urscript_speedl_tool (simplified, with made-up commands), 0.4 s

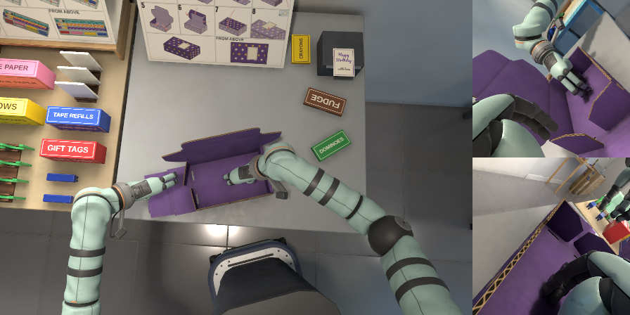R 9 950 115, 0 100 0, -99 0 -10, 30, tips 12 18 104, 18 60 105, 4 60 105. L -190 869 94, 19 95 23, -88 27 -39, 51, tips 13 -5 105, 18 -68 105, 4 -69 105. Base. Camera 1745, 0 98 19, 100 0 0

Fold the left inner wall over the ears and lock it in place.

right: speedl(in_tool([-0.001, 0.000, 0.001, 0.00, 0.00, 0.00]), a=5)
right: rq_move(162)
right: set_thumb([0.000, 0.000, 0.000])
right: set_index([0.000, 0.002, -0.001])
right: set_middle([0.000, 0.000, 0.000])
left: speedl(in_tool([-0.030, 0.033, 0.072, -0.14, -0.25, 0.08]), a=5)
left: rq_move(139)
left: set_thumb([0.000, -0.018, 0.000])
left: set_index([0.000, 0.002, 0.000])
left: set_middle([0.000, 0.008, 0.000])
set_base([0.000, 0.000, 0.000])
